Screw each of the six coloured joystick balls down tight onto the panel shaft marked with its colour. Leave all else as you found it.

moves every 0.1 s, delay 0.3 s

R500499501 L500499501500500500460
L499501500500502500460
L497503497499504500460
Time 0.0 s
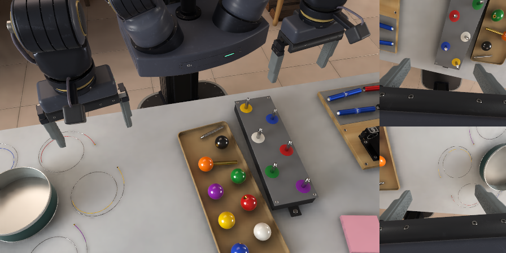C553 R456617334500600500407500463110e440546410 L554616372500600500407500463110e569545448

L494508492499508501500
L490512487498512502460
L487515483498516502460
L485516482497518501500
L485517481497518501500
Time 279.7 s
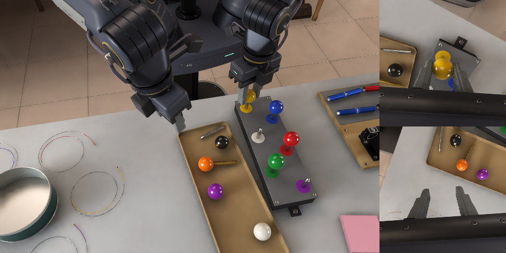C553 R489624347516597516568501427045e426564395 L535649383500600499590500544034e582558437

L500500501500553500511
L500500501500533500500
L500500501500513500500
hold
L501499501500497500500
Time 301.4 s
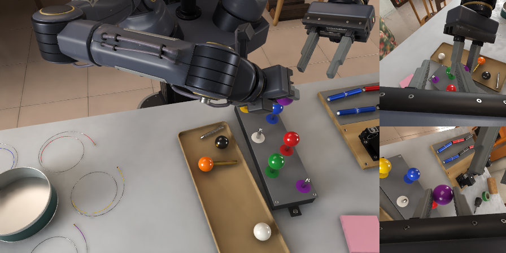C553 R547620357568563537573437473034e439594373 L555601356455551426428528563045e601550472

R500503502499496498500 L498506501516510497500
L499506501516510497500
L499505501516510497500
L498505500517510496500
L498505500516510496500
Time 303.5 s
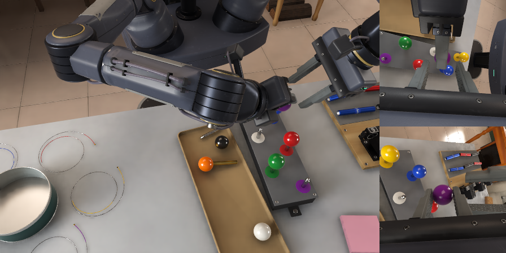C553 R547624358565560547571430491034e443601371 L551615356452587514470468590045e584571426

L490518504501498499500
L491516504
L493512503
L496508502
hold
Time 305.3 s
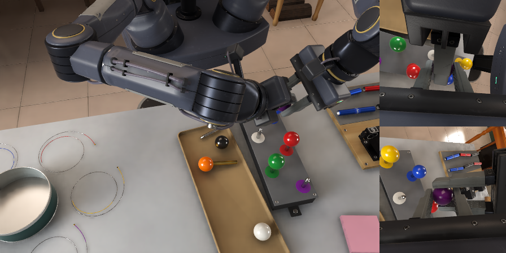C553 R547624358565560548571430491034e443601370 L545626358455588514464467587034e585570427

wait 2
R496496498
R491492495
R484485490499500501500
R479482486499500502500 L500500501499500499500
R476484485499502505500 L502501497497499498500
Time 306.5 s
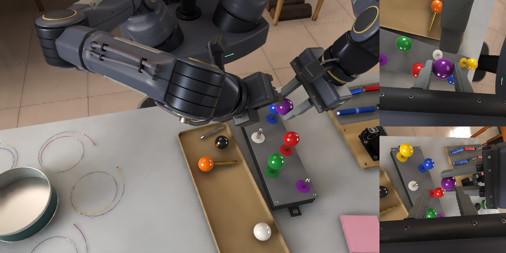C553 R535617350560567544577437490045e440594373 L546627355458590510462473588034e585570427

R475501490494508518500e501482508 L516512468484495488500
R474502489494508517500e502484507 L517511469484495488500
R474502489493509517500e501484507 L516511470484496488500
R475501490493509517500 L515512472485497488500
R475500490492509516500 L512516478489497491500
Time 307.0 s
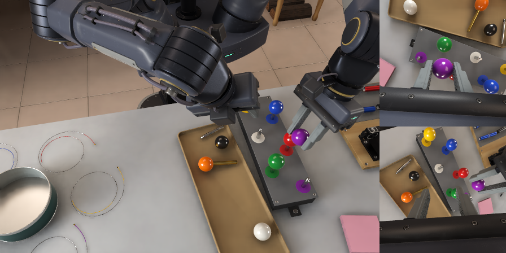C553 R522618344541586530591463482045e440583377 L554633338477596483453505588034e582569426

R474501490492509515500 L508520485492498494500
R475500490492509515500 L504518493
R476500491492509514500 L502513498498499499500
R482499493493507511500 L501507501
R488499496495505507500
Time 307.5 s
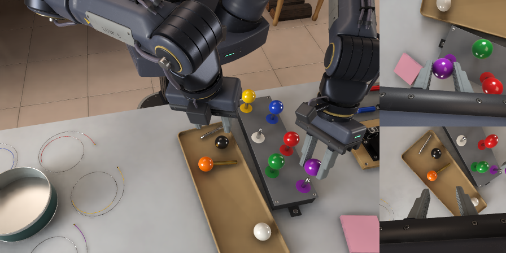C553 R509619339520597515594484471045e439574382 L560641327492593464452528583034e579570424

R495499499
R498500500499501501500
L500499501
R500499501
hold
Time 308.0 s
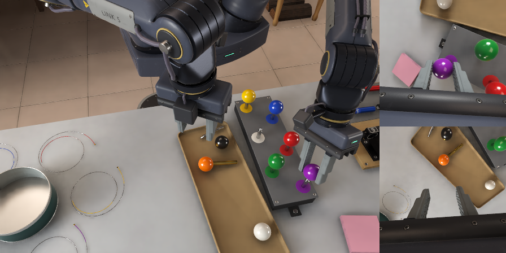C553 R501619336505600504592497462045e440569385 L560645326493592462451530582034e579570423

L500501501
L500504501
L500506501
L500505501
L500504501
L500503501500502500500
L500502501500508500500
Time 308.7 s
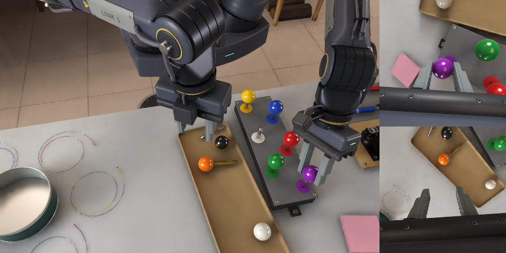C553 R501619335505600504592497461045e440569385 L560646326493592462451530582034e579571423

L500502501500516500500
L500502501500520500500
L500502501500520500500
L500502501500520500500
L500502501500520500500
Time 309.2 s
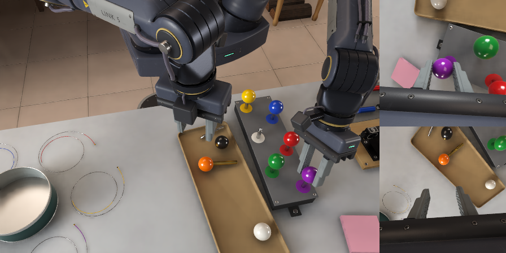C553 R501619335505600504592497461045e440569385 L560647326489592463461530587034e581573422

L500502501500521500500
L500502501500521500500
L500502501500521500500
L500502501500519500500
L500502501500512500500
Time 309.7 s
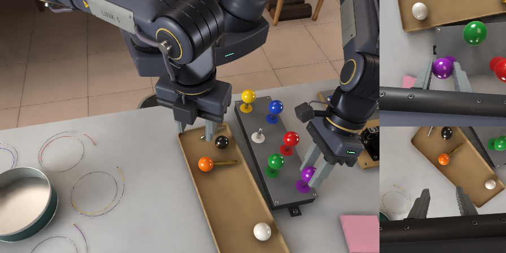C553 R501619335505600504592497461045e440569385 L560647326478592469491530595034e586580421

hold
hold
L500499501
L500496501
hold
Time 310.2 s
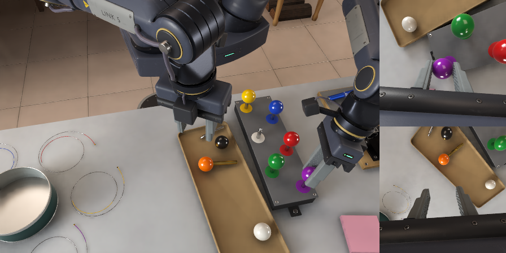C553 R501619335505600504592497461045e440569385 L560647326470592477519530594034e586585418

hold
L500497501
L500499501499500500511
hold
hold
hold
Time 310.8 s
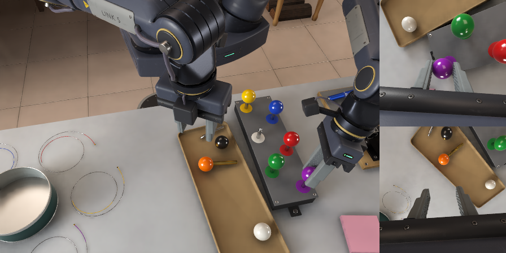C553 R501619335505600504592497461045e440569385 L560647326470592477519530594034e586585418

hold
hold
L501500502501500499500
L501500502503499494500
L501501501504499490500
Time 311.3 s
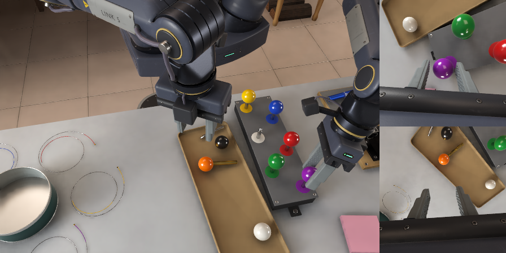C553 R501619335505600504592497461045e440569385 L559647326470592476519530593045e586585418

L500501501506499486500
L501501502507498484500
L501500502506498484500
L502499502506495487500
L501499502504477495500
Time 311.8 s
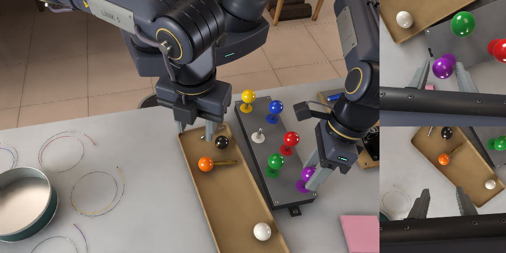C553 R501619335505600504592497461045e440569385 L560648326482597481521522595045e579585416

L500499502501456502500
L501499502499444506500
L501499502500442507500
L500499501500442507500
L500500501500444506500
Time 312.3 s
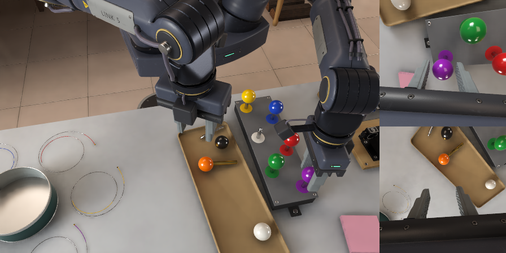C553 R501619335505600504592497461045e440569385 L560648327501599489501511599045e568586412

L500499501499443506500
L500499502499443507500
L500499502499442507500
L501499502500443507500
L500499502500444506500
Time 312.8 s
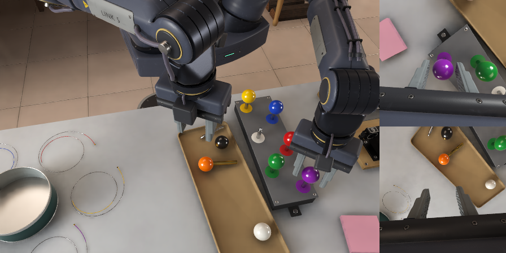C553 R501619335505600504592497461045e440569385 L560648327501599489410506543045e566586411

L500499502499443506500e499502498
L500500502499443507500
L501499501499442507500
L501499501499443507500
L500499501500444506500
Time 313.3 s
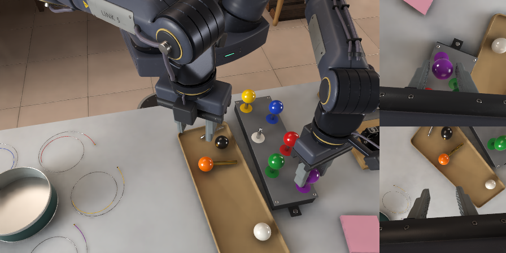C553 R501619335505600504592497461045e440569385 L560648327501599489412496454045e564585412

L501499502500442507500
L500500502499443507500
L500499502499443506500
L500499501499443506500
L500499501500442507500
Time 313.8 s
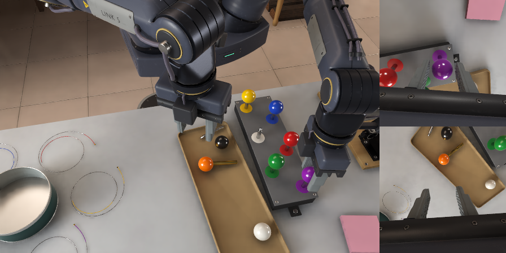C553 R501619335505600504592497461045e440569385 L560648327501599489495489401045e562585412

L501499502499446506460
L500499502500464504460
L500499502500484502460
L501500501500495501460
L501500501500499500490
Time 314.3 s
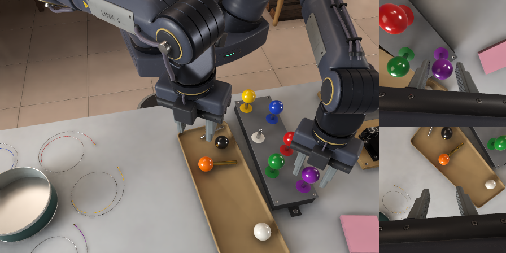C553 R501619335505600504592497461045e440569385 L560648327500599489588494452045e560583412

L501500501500500500490
L501500501499501500490
hold
L501500501500500500500
hold
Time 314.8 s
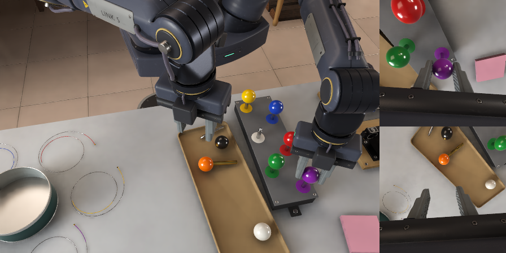C553 R501619335505600504592497461045e440569385 L560648327500599489594496466033e560584412

hold
L501500501500523497500
L501500501500546495500
L501500501500557493500
L501500501499558493500
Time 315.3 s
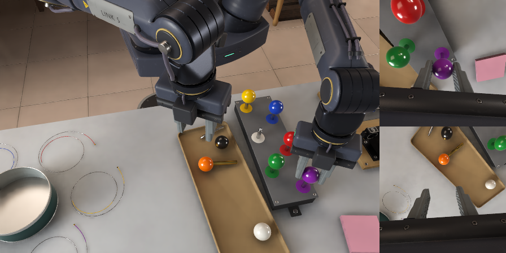C553 R501619335505600504592497461045e440569385 L560648327500599489594496466034e560583412

L501500501499558493500
L501499501500557493500
L501499501500557493500
L501499501499557493500
L501499501500557494500
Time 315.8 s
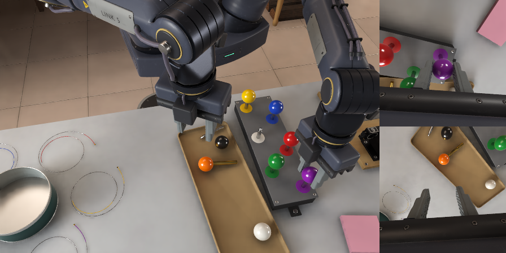C553 R501619335505600504592497461045e440569385 L560648327500599489528490405034e562584412

L501499501500558493500e506506498
L501499501500557493500
L501500501500557493500
L501500501501558492500
L501500501501558492500
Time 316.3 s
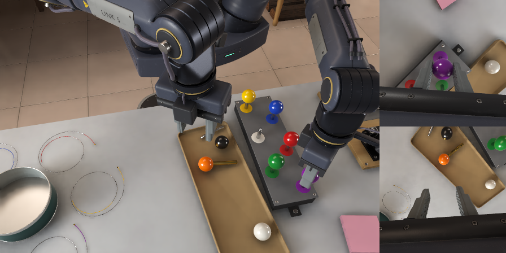C553 R501619335505600504592497461045e440569385 L560648327500599489431492428034e564584412

L501500502500557492500
L501500501500558492500
L501500501500558492500
L501500501500558492500
L501500501499557493500
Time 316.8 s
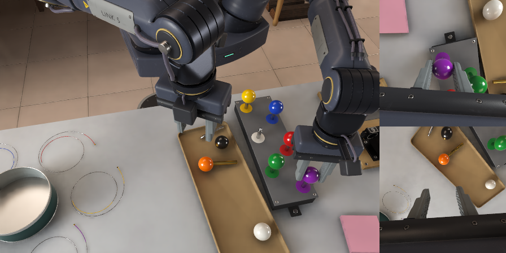C553 R501619335505600504592497461045e440569385 L560648327499599489401501511034e566586412

L501499501499558493500
L501499501499557493500
L501499501499557493500
L501499501499557493500
L500499501499557493500
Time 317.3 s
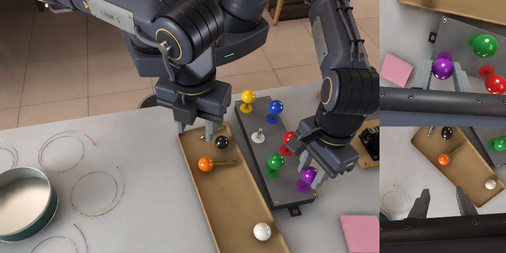C553 R501619335505600504592497461045e440569385 L560648327500599490469510595034e567587411

L500499501500557493500
L501499501501557493500
L500499501501558493500
L500499501500554493511e503506498
L500500501500534496500
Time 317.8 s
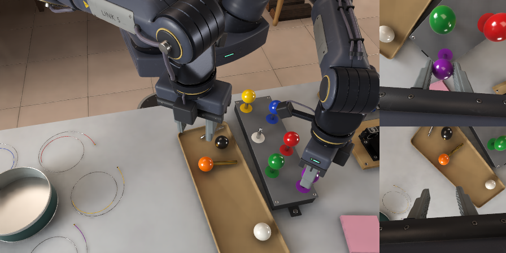C553 R501619335505600504592497461045e440569385 L560648327500599488566509574034e569587412

L501500501500514498500
L500500502
L500499502500496500500
L500499502500477502500
L500499502500456505500
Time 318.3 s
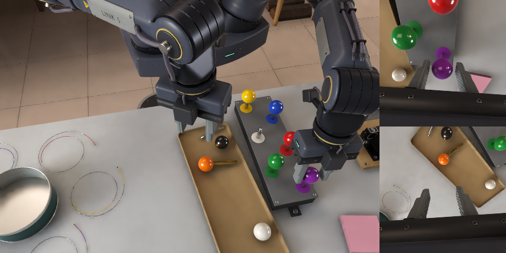C553 R501619335505600504592497461045e440569385 L561648326500599488599502512045e571589411

L500499502500445506500
L500499501499443506500
L500499501499443506500
L500499502499443507500
L500499502500442507500
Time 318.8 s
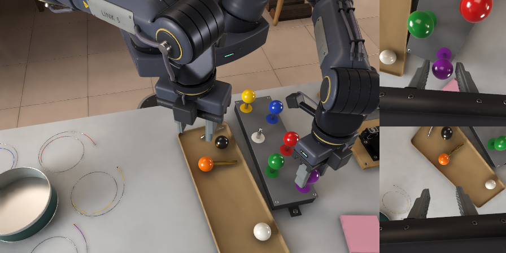C553 R501619335505600504592497461045e440569385 L560648327501599489580506560045e569588412

L500499502500442507500
L500500501500442507500
L501499501499443506500
L500499502499443506500
L500499502499443507500
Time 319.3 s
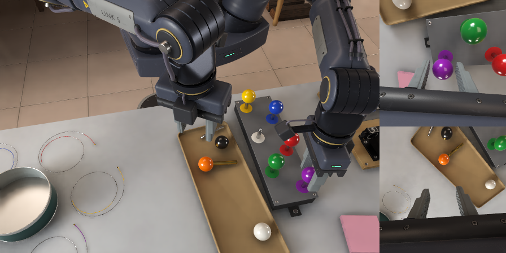C553 R501619335505600504592497461045e440569385 L560648327501599489489511599045e568586412

L500499502500442507500e499504498
L501500502500442507500
L501500502500442507500
L501499502500443506500
L499499501500442507500
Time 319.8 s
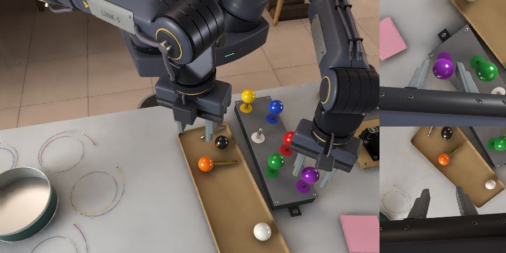C553 R501619335505600504592497461045e440569385 L560648327501599489409505542045e566585412

L500499501499443507500
L501499502499443506500
L500499502499443506500
L499499501499443507500
L500499501500442507500
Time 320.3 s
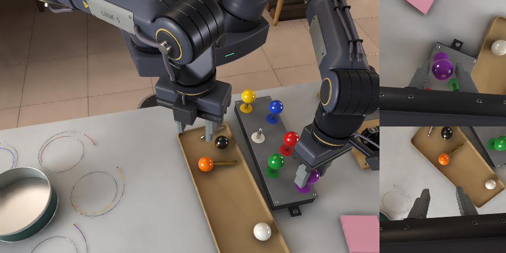C553 R501619335505600504592497461045e440569385 L560648327500599489419494442045e565585412

L501499502500443507500
L501500502499444506500
L501499502499443506500
L500499501500442507500
L500499501500442507500
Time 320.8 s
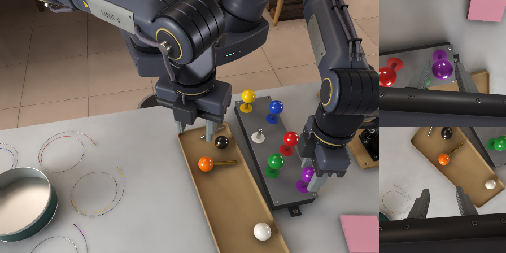C553 R501619335505600504592497461045e440569385 L560648327500599489498489401045e562584412

L500499502499446506460
L500499502499464504460
L501499502500483502460
L500500501500496500463
hold
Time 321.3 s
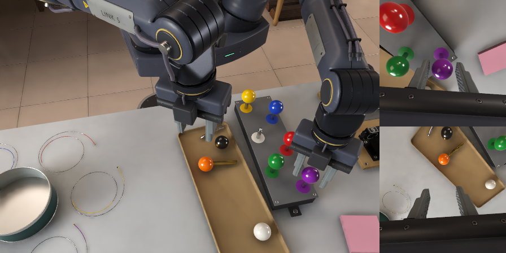C553 R501619335505600504592497461045e440569385 L560648327500599489589495455045e560583412

hold
hold
hold
L501500501500523498500
L501500501500546495500
L501500501500558493500
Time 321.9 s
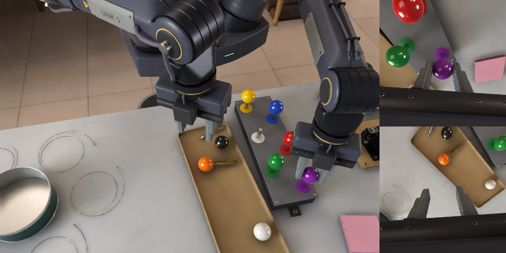C553 R501619335505600504592497461045e440569385 L560648327501599489595496469033e560583412

L501500501500558492500e506505499
L501499501500557493500
L500499501499557494500
L500499501499557494500
L500499501499557493500
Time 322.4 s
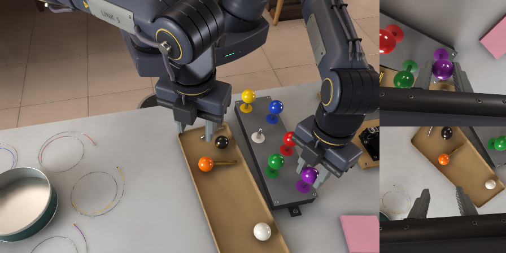C553 R501619335505600504592497461045e440569385 L560648327500599490549491413034e562584412

L500499501500557493500
L500499501500557493500
L500499501501557493500
L501499502501557493500
L501500502501557493500
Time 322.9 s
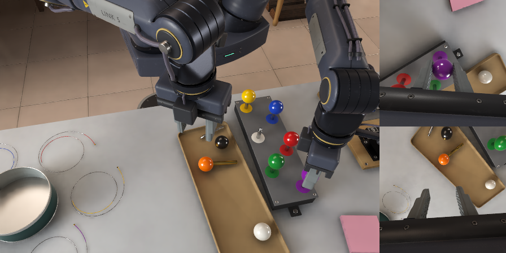C553 R501619335505600504592497461045e440569385 L560648327501599488451490414034e564584412

L501500502501558493500
L501500502500557492500
L501500501500558492500
L501500501500558492500
L501500501500558492500
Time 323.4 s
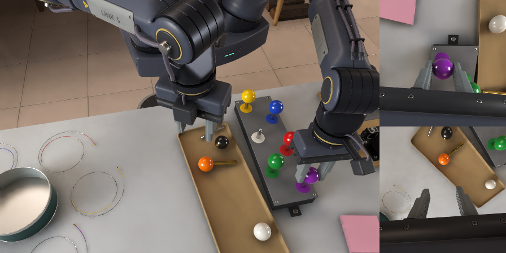C553 R501619335505600504592497461045e440569385 L560648327499599489400499498034e566585412

L501499501499558492500
L501499501499558493500
L501499501499557493500
L501499501499557493500
L501499501499557493500
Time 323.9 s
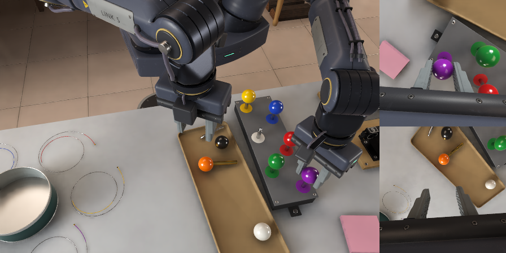C553 R501619335505600504592497461045e440569385 L560648327500599490440508579034e567586411

L501499501500557494500e504507499
L501499501500557494500
L501499501500558493500
L501499501500557492500
L500499501500553493511
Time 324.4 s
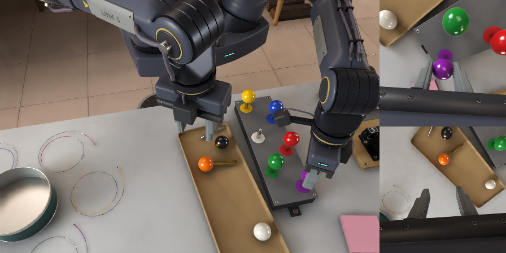C553 R501619335505600504592497461045e440569385 L560648327500599488546510588033e569587412

L500499501500534496500
L500499501500513498500
hold
L500500502500496499500
L501500502500477502500
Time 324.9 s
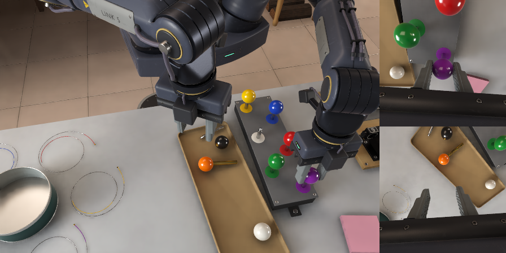C553 R501619335505600504592497461045e440569385 L560648327500599488598503520034e571588412

L500499502500457505500
L500499502500446506500
L500499502499443507500
L500499501499443507500
L501499501500444506500
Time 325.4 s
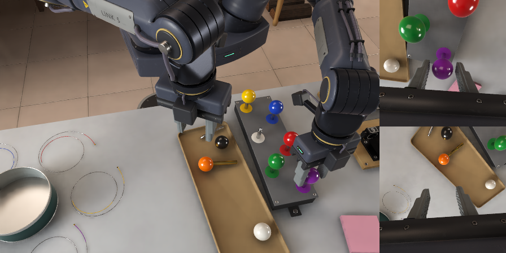C553 R501619335505600504592497461045e440569385 L560648327501599489590505544045e570588412

L500499502500443506500e497504498
L500499502500442507500
L501499502499443507500
L500500502499443506500
L500499502500443506500
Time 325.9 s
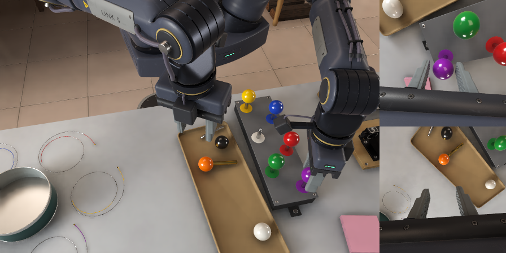C553 R501619335505600504592497461045e440569385 L560648327501599489508511599045e568587412

L500499502500444507500
L500500501499444507500
L500499501499443506500
L500499502500442507500
L500499502500443507500
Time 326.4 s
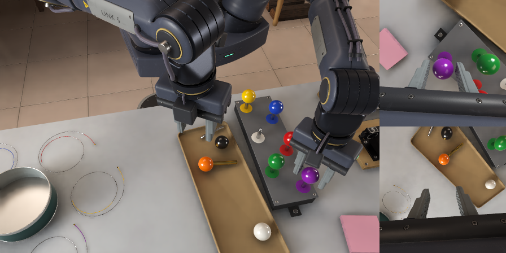C553 R501619335505600504592497461045e440569385 L560648327501599489419507558045e567586412

L501499502499444506500
L500499501499443506500
L500499501499443507500
L500500502500444507500
L501499502500442507500
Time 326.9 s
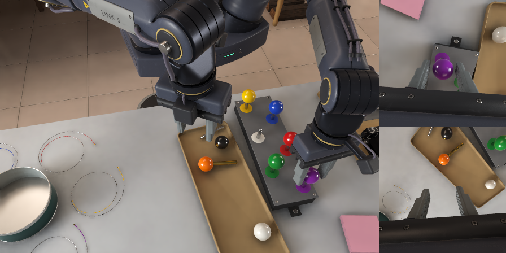C553 R501619335505600504592497461045e440569385 L560648327501599489408497461045e565585412

L501499501499443506500
L500499501499444506500
L500499502499444507500e501500499
L500499502499444507500
L501500502499444506500
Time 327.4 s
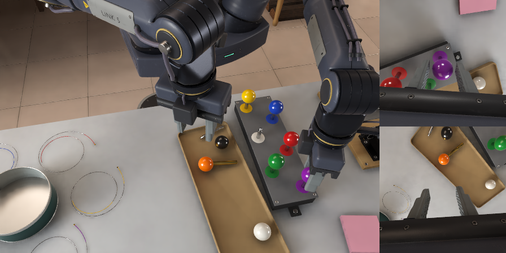C553 R501619335505600504592497461045e440569385 L560648327501599489477490403045e562584412

L500500501500443506500
L500499501500447506460
L500499502500464504460
L501499502499485502460
L501499502499496501465
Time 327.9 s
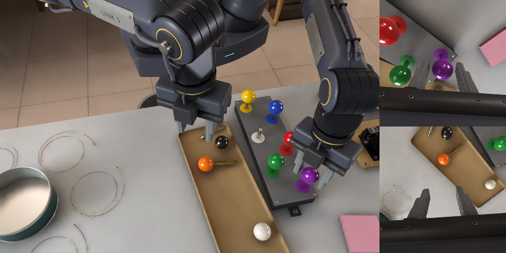C553 R501619335505600504592497461045e440569385 L560648327501599489578492438045e561583412

hold
hold
hold
hold
L501499502500523497500
L501499502501546495500
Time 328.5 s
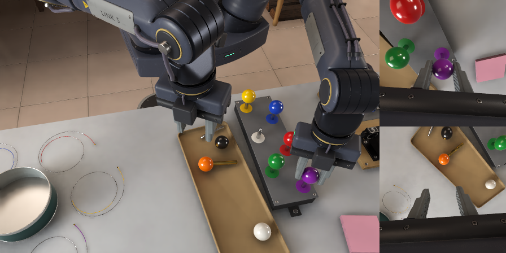C553 R501619335505600504592497461045e440569385 L560648327500599488594496466033e560583412

L501499502501557493500
L501499501500557493500
L501499501499557493500
L501498501499558493500
L501498501499559493500
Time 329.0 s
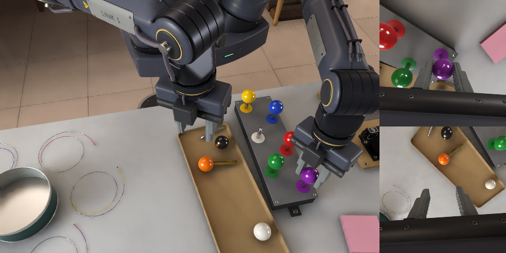C553 R501619335505600504592497461045e440569385 L560648327500599490556491418034e562584412

L501498501500557493500
L501498501500557493500
L501498501500557493500
L501499502500558493500
L501499502501558493500
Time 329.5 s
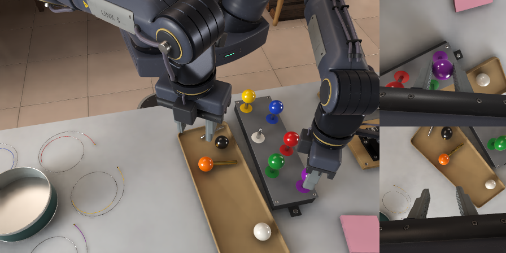C553 R501619335505600504592497461045e440569385 L560648327501599489458490410034e563584412

L501499502501557493500
L500499502501558493500
L501499502500557492500
L501500502500558492500e504506498
L501500502500558492500
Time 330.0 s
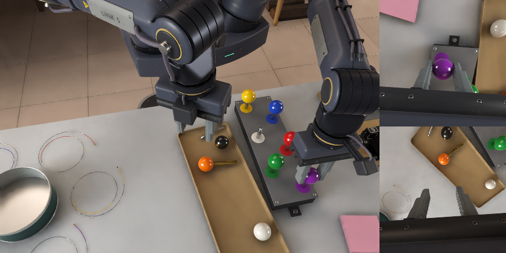C553 R501619335505600504592497461045e440569385 L560648327499599489401498490034e565585412

L501500501500557492500
L501499501499558492500
L501499501499558493500
L501499501499558493500
L501499501499557493500
